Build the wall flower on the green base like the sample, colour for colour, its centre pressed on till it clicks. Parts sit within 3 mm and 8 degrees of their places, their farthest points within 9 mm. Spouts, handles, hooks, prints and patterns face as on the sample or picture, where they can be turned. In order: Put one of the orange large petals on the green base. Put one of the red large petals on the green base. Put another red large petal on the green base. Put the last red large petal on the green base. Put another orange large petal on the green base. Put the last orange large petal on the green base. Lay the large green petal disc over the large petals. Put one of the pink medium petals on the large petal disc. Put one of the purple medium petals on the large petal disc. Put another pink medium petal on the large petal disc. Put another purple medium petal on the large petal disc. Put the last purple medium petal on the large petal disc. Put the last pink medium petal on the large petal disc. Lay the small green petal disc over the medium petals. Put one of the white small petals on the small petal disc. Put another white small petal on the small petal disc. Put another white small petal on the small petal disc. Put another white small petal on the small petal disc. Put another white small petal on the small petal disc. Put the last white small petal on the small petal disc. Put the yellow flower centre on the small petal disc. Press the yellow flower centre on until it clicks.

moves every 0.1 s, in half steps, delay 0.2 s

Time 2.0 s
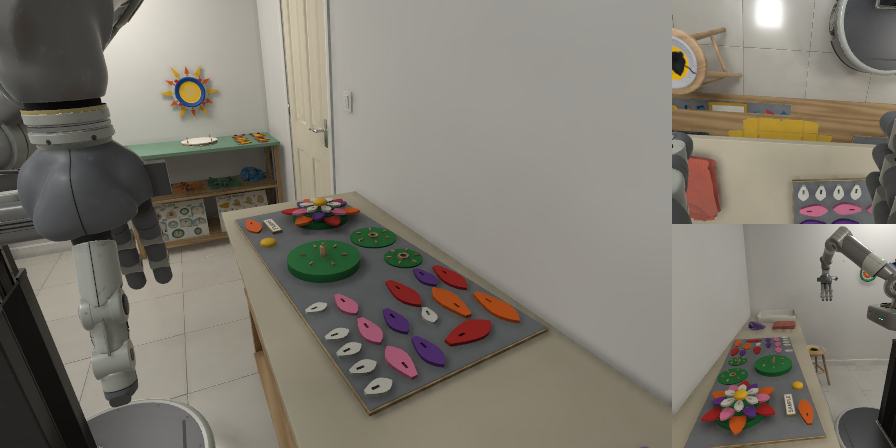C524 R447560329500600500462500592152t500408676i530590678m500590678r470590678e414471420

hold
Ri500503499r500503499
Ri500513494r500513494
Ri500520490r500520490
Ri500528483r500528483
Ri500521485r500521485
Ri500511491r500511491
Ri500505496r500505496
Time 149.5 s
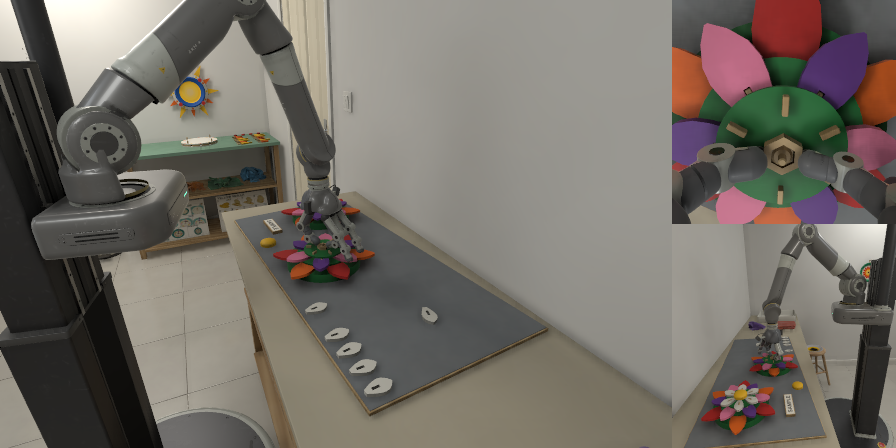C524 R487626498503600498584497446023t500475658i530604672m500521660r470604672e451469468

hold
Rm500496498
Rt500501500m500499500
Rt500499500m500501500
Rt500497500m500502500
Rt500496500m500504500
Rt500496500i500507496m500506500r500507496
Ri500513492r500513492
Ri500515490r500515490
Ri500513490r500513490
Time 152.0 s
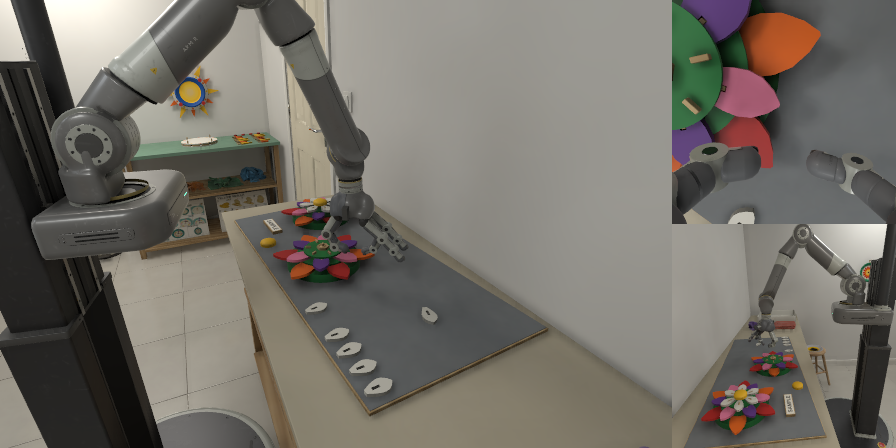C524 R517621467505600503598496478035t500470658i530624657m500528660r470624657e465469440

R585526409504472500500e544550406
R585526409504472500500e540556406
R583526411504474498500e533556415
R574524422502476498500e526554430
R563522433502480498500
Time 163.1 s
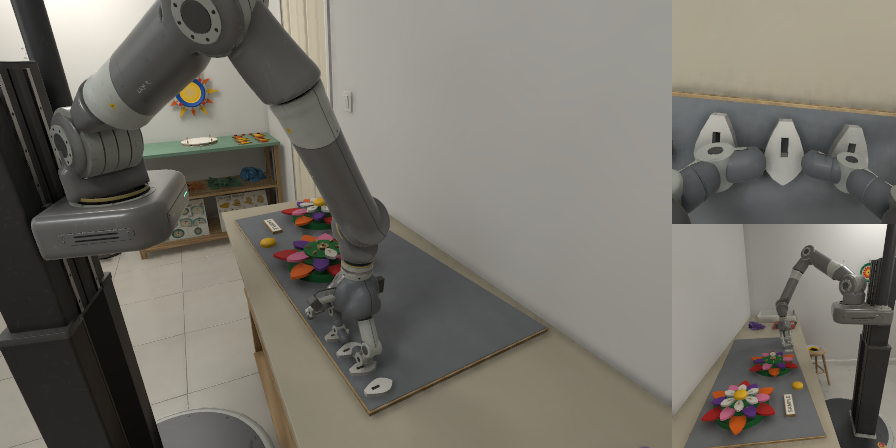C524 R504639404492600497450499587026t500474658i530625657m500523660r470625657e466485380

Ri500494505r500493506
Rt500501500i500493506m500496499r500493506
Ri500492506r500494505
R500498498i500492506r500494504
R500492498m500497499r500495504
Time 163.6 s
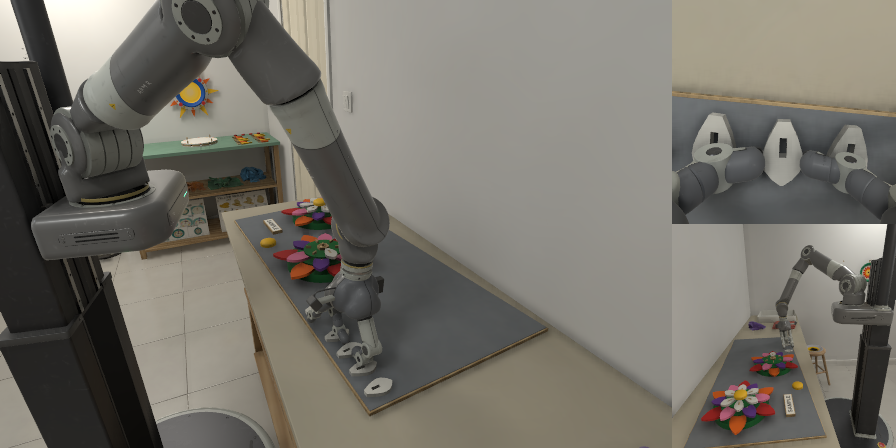C524 R504639404492600497450499587026t500473658i530616664m500522660r470618663e466485380

R500484502t500502499i500496503r500496503
R499468510t500503499m500497499r500496502
R498456522500504500500r500498501
R498448542500508500500r500498501e483466515
R497444564500510500500e488464527
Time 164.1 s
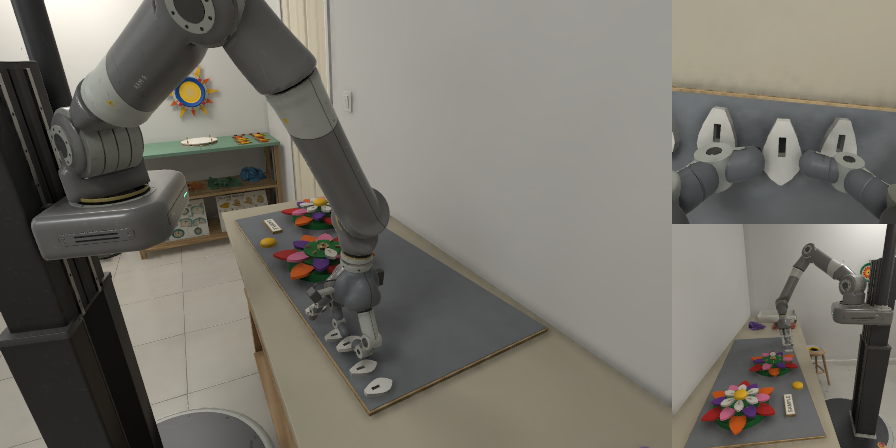C524 R504631408492600497452499588026t500473658i530611667m500522660r470611667e464480381

R495444587500514500500e494462545
R495446607500520502500e501466556
R494454619500522502500e507476562
R496462625498522502500e513484565
R494478625500520502500
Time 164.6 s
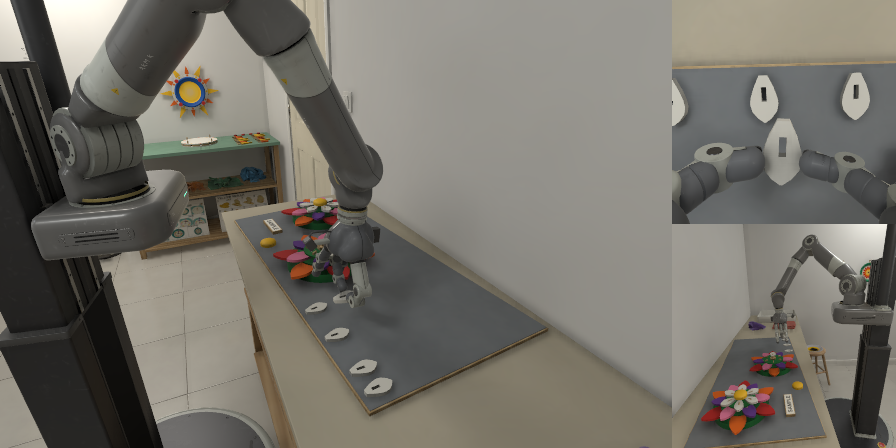C524 R503617432491600498465499594026t500473658i530611667m500522660r470610668e462470394

R495492627500520500500
R494504625500522500500
R495510627500522500500
R494516625500522502500
R496518621502520500500
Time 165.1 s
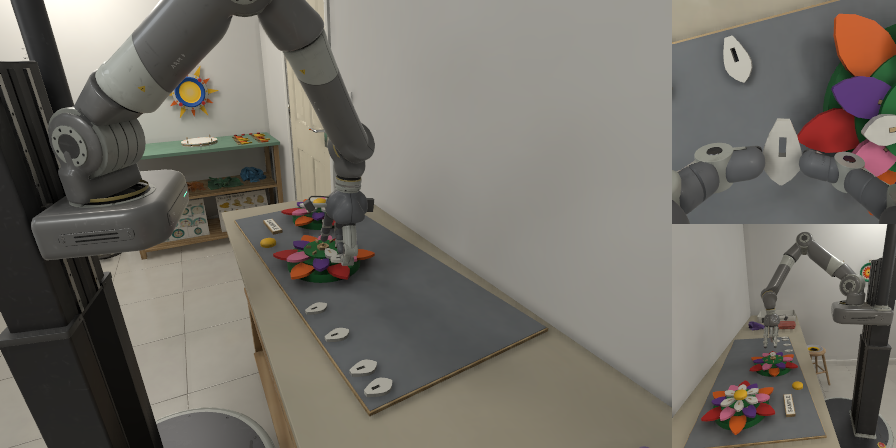C524 R501616467490600499486500599026t500473658i530611667m500522660r470610668e469472415

R495518607502518500500e521532562
R496518591502516500500e518532553
R498516566502512500500
R500514546502508500500
R500512524
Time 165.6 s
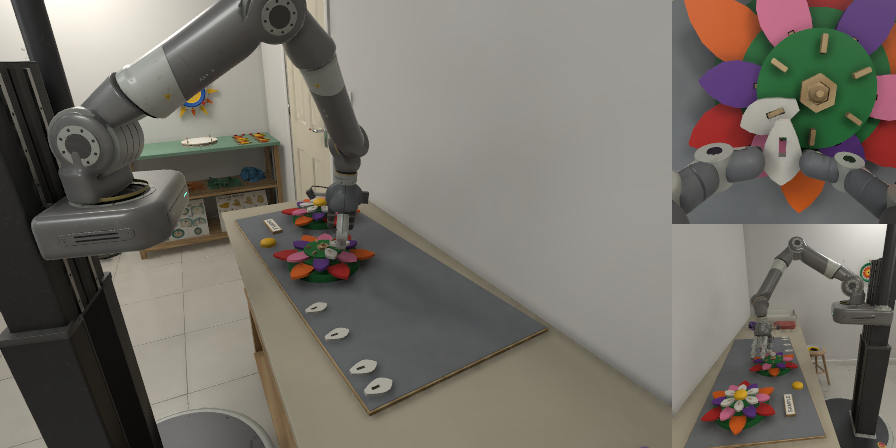C524 R500621495489599500503500600026t500473658i530611667m500522660r470610668e475481433

R499508508
R500502502500500498500
hold
hold
hold
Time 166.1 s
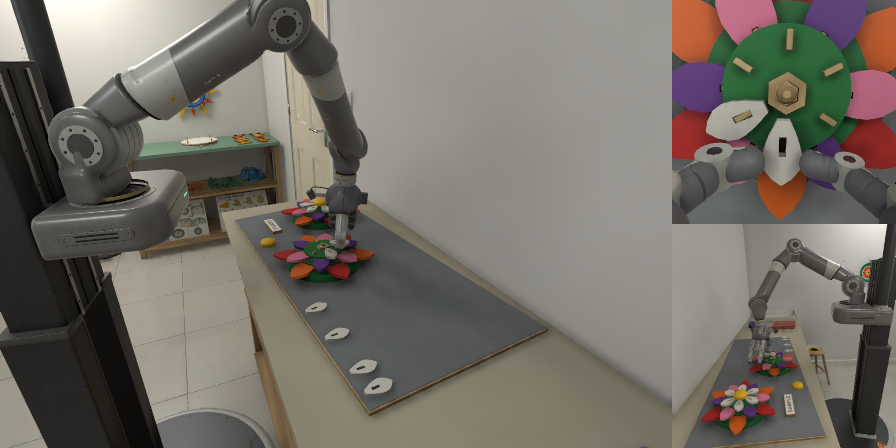C524 R500622498490600501504500600026t500473658i530611667m500522660r470610668e475483436

R500504500
R500506500
R502508500
R502506500
R500504502
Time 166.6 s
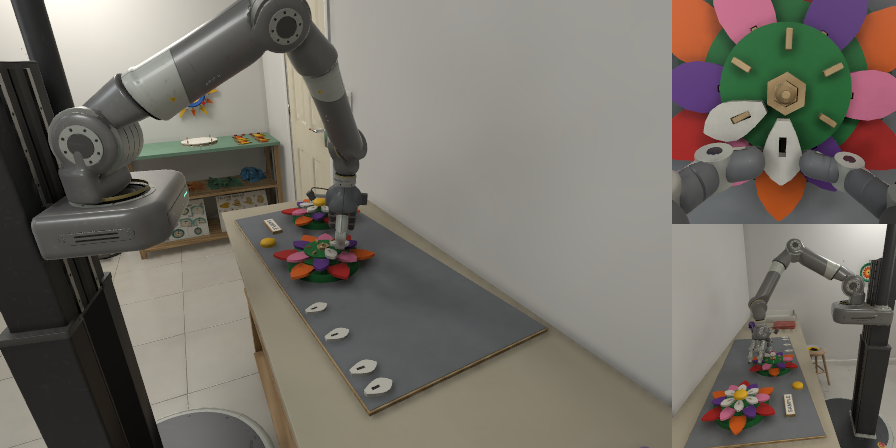C524 R500624498490600501504500600026t500473658i530611667m500522660r470610668e476483436

R498502504
R498504502
R498504498
R498504498
R500506498
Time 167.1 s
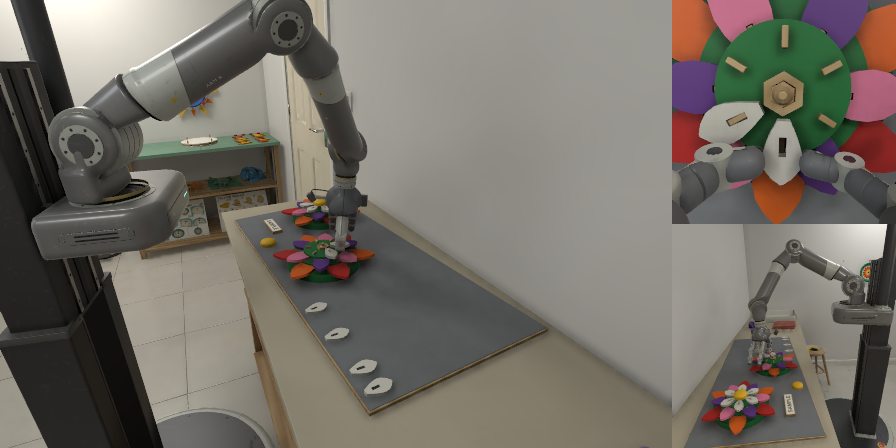C524 R500625498490600501504500600026t500473658i530611667m500522660r470610668e476484437

R500506500
R500506500
hold
hold
Rt500502499m500497499
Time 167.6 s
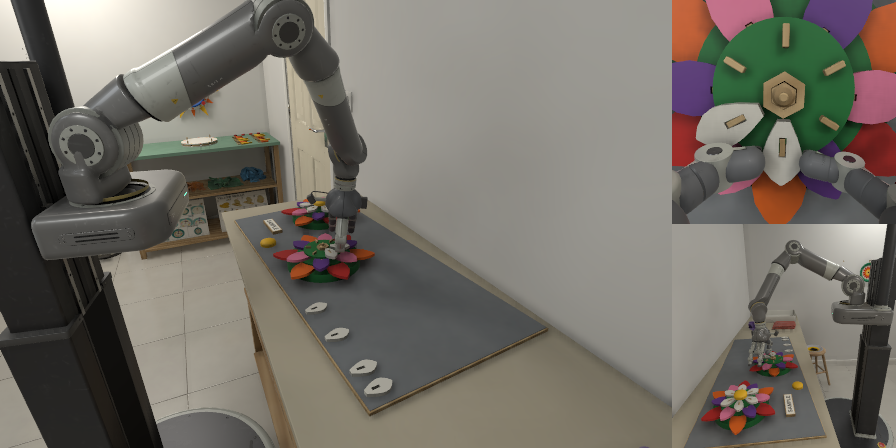C524 R500626498490600501504500600026t500473658i530611667m500522660r470610668e477485437

Rt500501500m500499500
R500500500t500499500m500501500
Rt500497500m500502500
Rt500496500m500504500
Rt500497500i500504497m500505500r500505497
Ri500509494r500509493
Ri500510492r500510492
R500498498i500508493r500508493
R500492498i500505495r500506495
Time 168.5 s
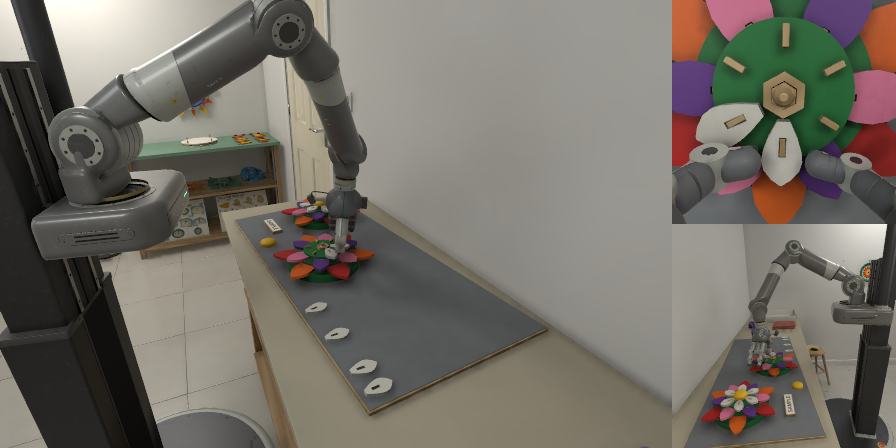C524 R500626498490600501504500600035t500469658i530620661m500528660r470619661e477485437

R500486498t500501500i500504497
R501486490500500502500t500501500
R504488480500498502500r500501499
R507484459502494502500
R509478437502492502500
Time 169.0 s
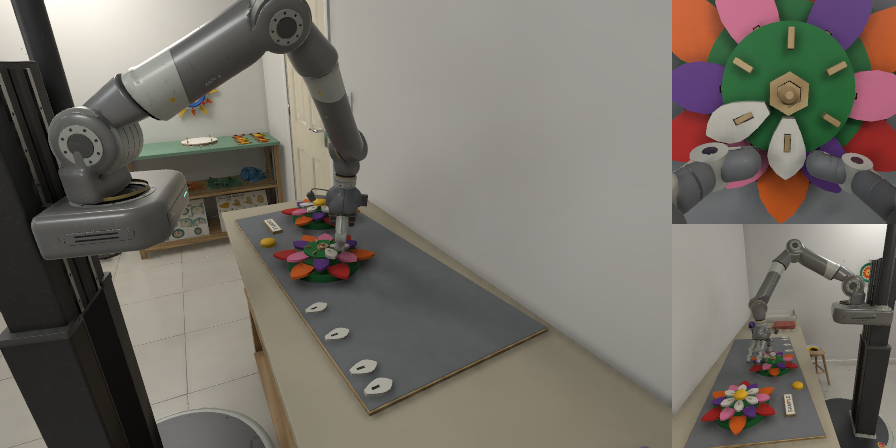C524 R500623495489599501503499600035t500470658i530625657m500528660r470624657e476483434

R513478411500490504500
R515482394501488506500
R518492384502486506500e493494412
R518500376501484506500e493502412
R518510374501484506500
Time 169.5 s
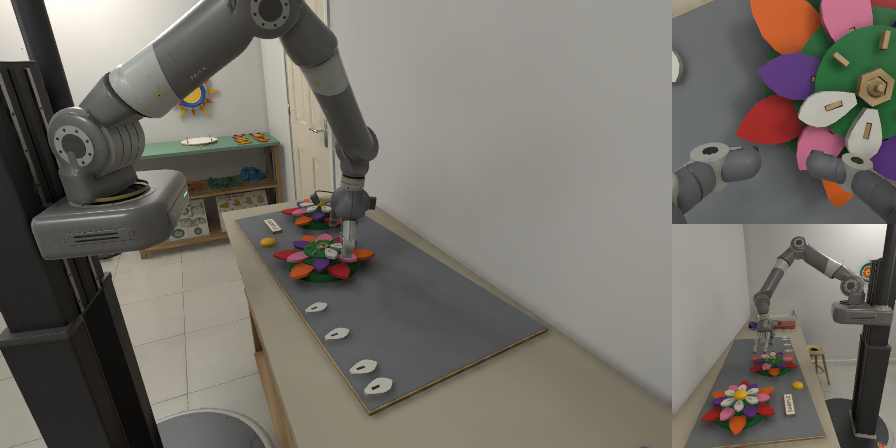C524 R504618471486599501493498600034t500470658i530625657m500528660r470624657e473478415

R518516376501486506500
R518518376499486506500
R520518376499484506500
R520520376501484506500
R520522376501486506500
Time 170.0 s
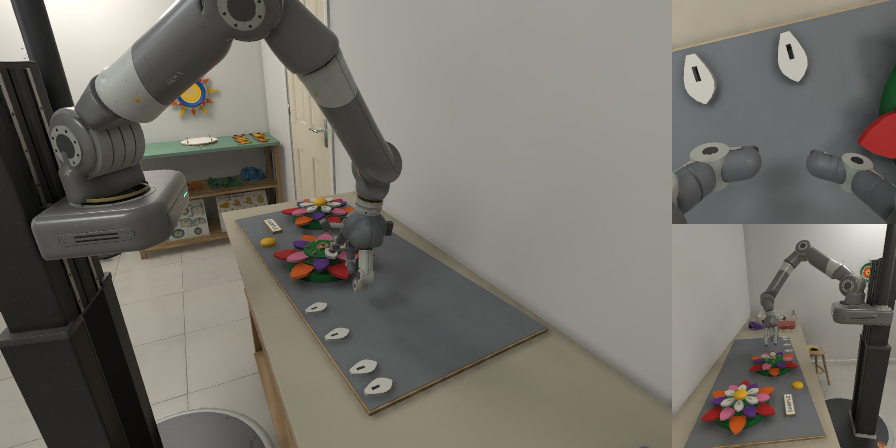C524 R509623433480598499476496597034t500470658i530625657m500528660r470624657e471481395

R518522376499486506500e491526445
R518522378499484506500e492528449
R518522378498484504500e492528454
R518520382498486504500e495530460
R516518398498488504500e497530468
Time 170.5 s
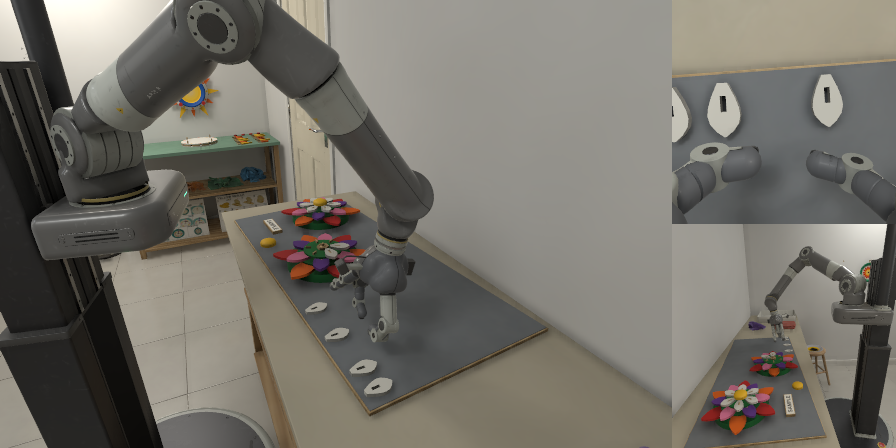C524 R514629398475597497463494593034t500470658i530624657m500528660r470624657e468489379

R513516417498490504500e498526476
R509516437498492502500e501522484
R506512457498494500500e501514490
R502508480
R501504494
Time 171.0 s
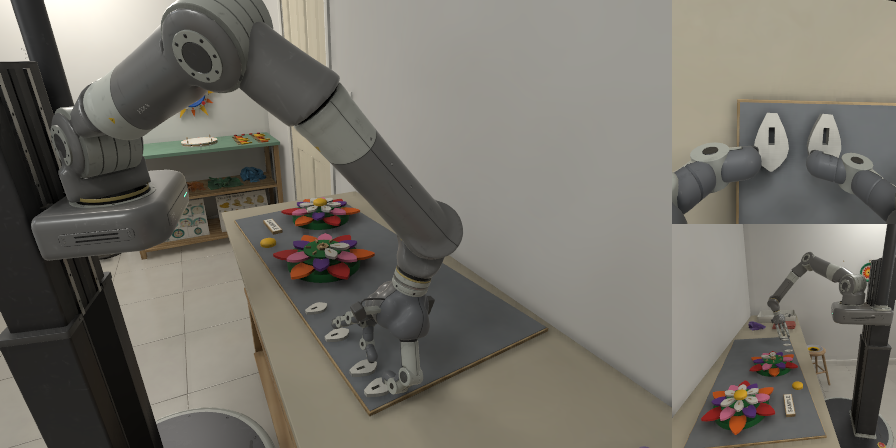C524 R517633380472596495456493590034t500470658i530624657m500528660r470624657e468496373

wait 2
R500500500
hold
R500502500
R500510500
R500518500
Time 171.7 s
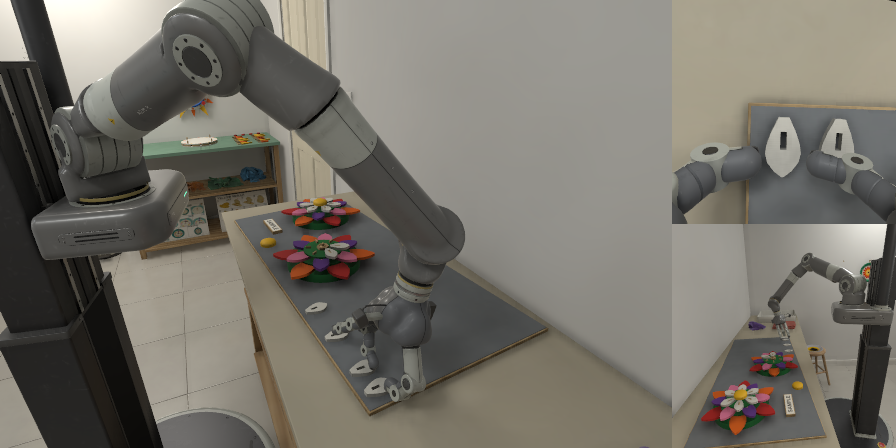C524 R517634379473596494456493589034t500470658i530624657m500528660r470624657e468496373

R500520502
R500516502
R500512500
R498510500t500504500m500496500
Rt500505500m500495500
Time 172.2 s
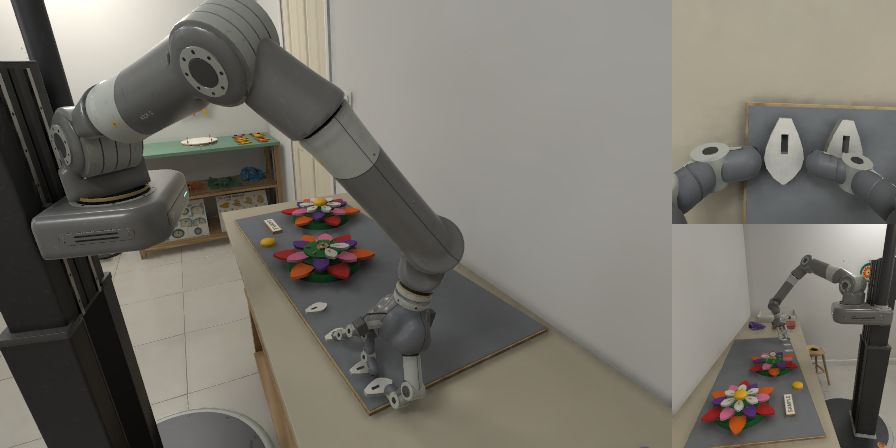C524 R517638379473596494456493589034t500470658i530624657m500528660r470624657e469499373

R500504500m500495500
R500500500t500503500m500495500
Rt500498500m500499500
Rt500500499i500498501m500497498r500498502
Ri500496504r500496503
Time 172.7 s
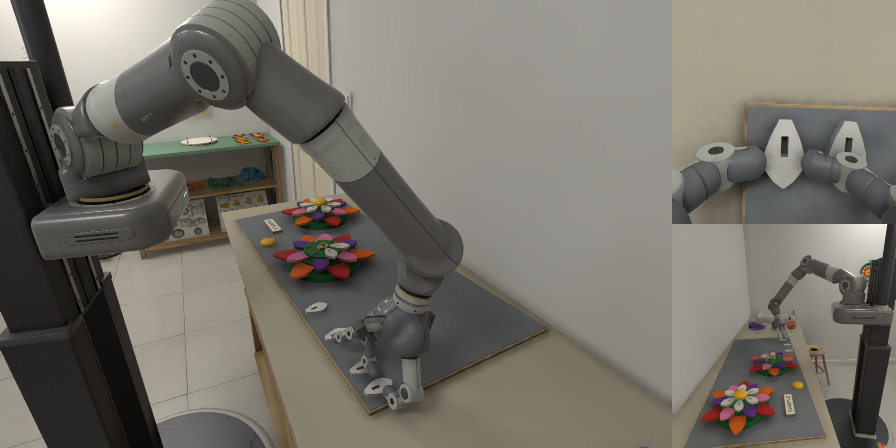C524 R517639379473596494456493589026t500473658i530624658m500523660r470624657e469500372

Rt500502499i500495504m500496499r500495504
Ri500492506m500497499r500495504
R500498500r500496503
R500490500i500493505r500496503
R500478502r500496503
R497460510500494500500
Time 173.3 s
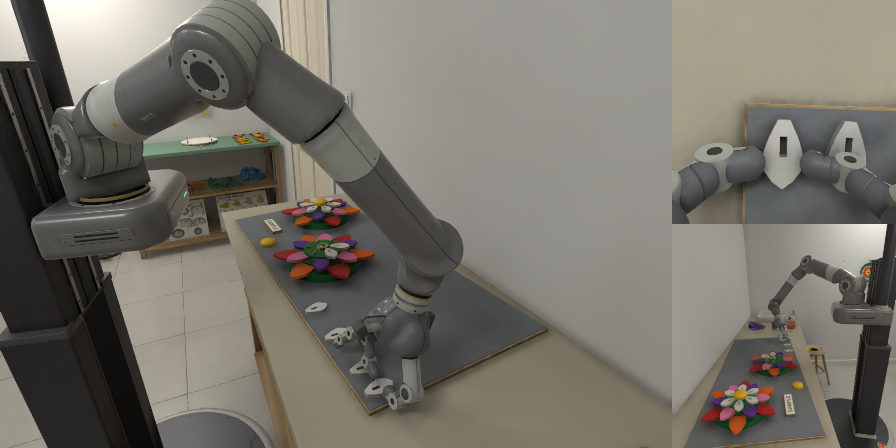C524 R517638379473596494456493589026t500473658i530615665m500523660r470618662e469499373

R494446519500488500500i500498501r500497503
R487442537498478502500
R481442556498466502500i500499501r500496503
R474450576500452500500e487444535
R468460591500444500500e489450541
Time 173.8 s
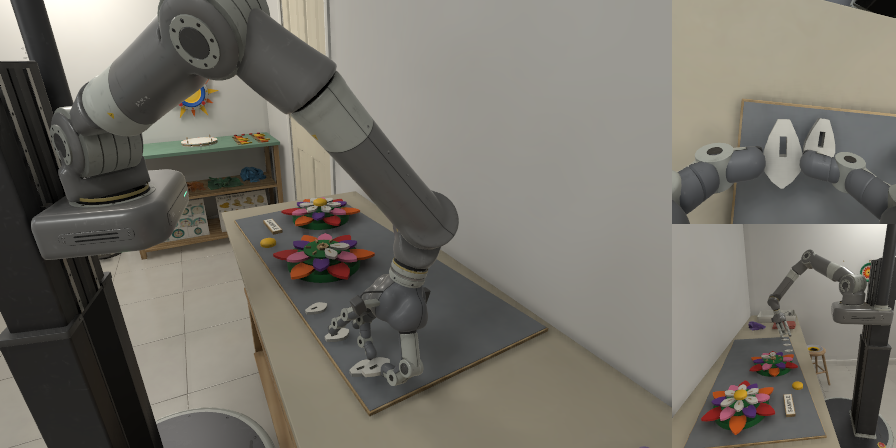C524 R514624387474596489441494581026t500473658i530611667m500523660r470613666e466486378

R464478599500438500500
R463492605500434502500
R461498608498434502500
R461500608500434500500
R461500608500432500500e509484559
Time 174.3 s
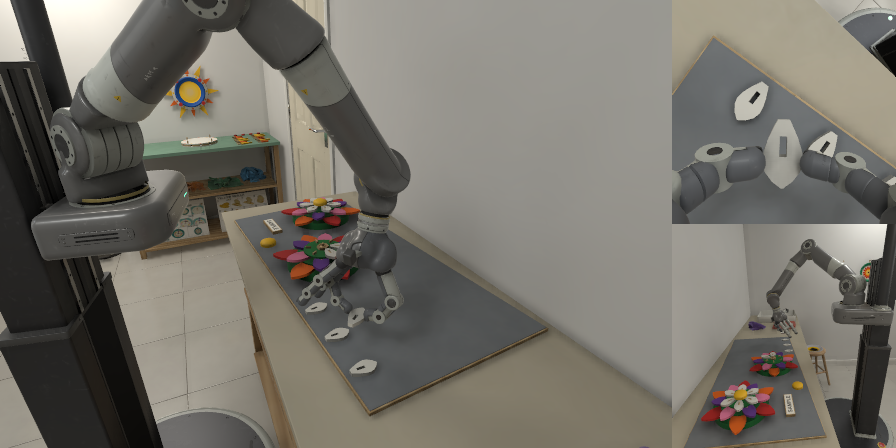C524 R505619414485596475406494533026t500473658i530611668m500523660r470611667e466475393

R459500606500432500500e509488559
R461500606500434500500e507488564
R461498606500434500500e506490566
R461500606502434500500e506494566
R461500606502434500500e504496568
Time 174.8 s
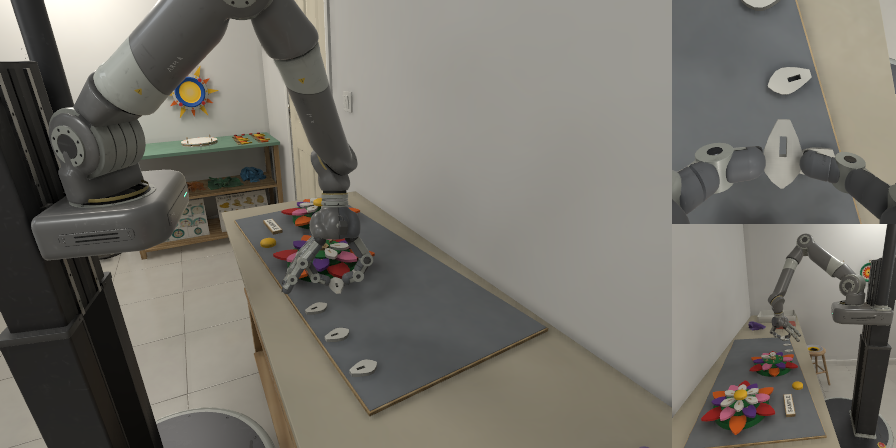C524 R494618444504596471405494469026t500473658i530610668m500523660r470611667e468472411

R461500604502434500500e502498568
R461500604500432500500e500500566
R461502604500432500500e499504564
R460506602502434500500e499508562
R464508597502438500500e501510558
